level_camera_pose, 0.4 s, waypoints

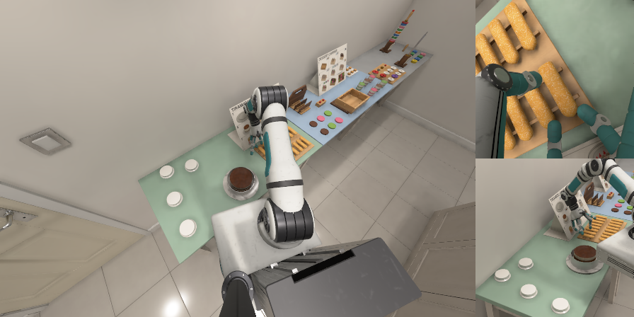R 158 820 628, 33 85 -41, -53 53 66, 56, tips 0 -36 147, 112 -37 129, 21 29 147, -21 29 147, -113 -37 129. Base. Camera 888, 0 84 54, 100 0 0
R540705407533585459447553566056t500500500i500500500m500500500r500500500l500500500 B500500500

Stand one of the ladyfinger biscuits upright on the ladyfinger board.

R541711405533585458448553567056m500499500r501499500
